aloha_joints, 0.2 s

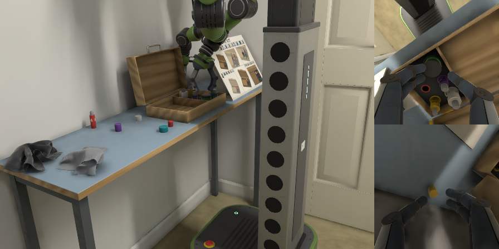R joints 5 8 66 -22 -52 -115, 526 -259 57, 0 24 -97, -56 81 20, 35, tips 0 -27 145, 12 26 146, -12 26 147. L joints -66 2 78 -35 -100 -61, 278 -71 91, 0 0 -100, 60 80 0, 43, tips 0 31 145, 12 -29 147, -12 -30 147. Torso joints 845. Base. Camera -477 1200 443, 53 -78 -33, -84 -54 -4
[-1.154, 0.033, 1.358, -0.606, -1.743, -1.057, 0.34, 0.000, 0.031, 0.145, 0.012, -0.029, 0.147, -0.012, -0.030, 0.147, 0.084, 0.133, 1.156, -0.392, -0.908, -2.014, 0.28, 0.000, -0.027, 0.145, 0.012, 0.026, 0.146, -0.012, 0.026, 0.147, 0.845, 0.000, 0.000, 0.000]

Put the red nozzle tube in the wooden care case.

[-1.042, -0.052, 1.484, -0.630, -1.738, -1.137, 0.34, 0.000, 0.031, 0.146, 0.012, -0.030, 0.147, -0.012, -0.029, 0.147, 0.084, 0.133, 1.156, -0.393, -0.908, -2.014, 0.28, 0.000, -0.026, 0.145, 0.012, 0.026, 0.146, -0.012, 0.025, 0.146, 0.845, 0.000, 0.000, 0.000]
